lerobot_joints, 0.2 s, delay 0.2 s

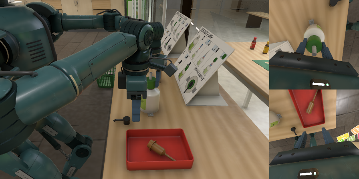R joints 92 54 -81 104 -86 100 -128, 449 -249 1000, 0 1 -100, -1 -100 -1, 52. L joints 90 10 -87 71 89 -93 -56, 521 12 947, 0 1 -100, -89 46 0, 47. Torso joints 368. Base. Camera 430 -680 1317, 3 86 -50, 100 -3 0
{"right_j1.pos": 92.4, "right_j2.pos": 53.9, "right_j3.pos": -81.3, "right_j4.pos": 104.4, "right_j5.pos": -85.5, "right_j6.pos": 99.6, "right_j7.pos": -128.5, "right_grip.pos": 47, "left_j1.pos": 89.7, "left_j2.pos": 10.1, "left_j3.pos": -87.3, "left_j4.pos": 71.3, "left_j5.pos": 88.5, "left_j6.pos": -92.8, "left_j7.pos": -55.9, "left_grip.pos": 43, "t1.pos": 368.1, "forward.pos": 0.0, "left.pos": 0.0, "turn_left.pos": 0.0}

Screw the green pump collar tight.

{"right_j1.pos": 91.9, "right_j2.pos": 54.0, "right_j3.pos": -81.5, "right_j4.pos": 104.5, "right_j5.pos": -86.0, "right_j6.pos": 99.0, "right_j7.pos": -128.5, "right_grip.pos": 47, "left_j1.pos": 88.6, "left_j2.pos": 9.8, "left_j3.pos": -86.4, "left_j4.pos": 70.6, "left_j5.pos": 87.7, "left_j6.pos": -93.3, "left_j7.pos": -106.9, "left_grip.pos": 33, "t1.pos": 373.2, "forward.pos": -0.1, "left.pos": -0.1, "turn_left.pos": 0.0}
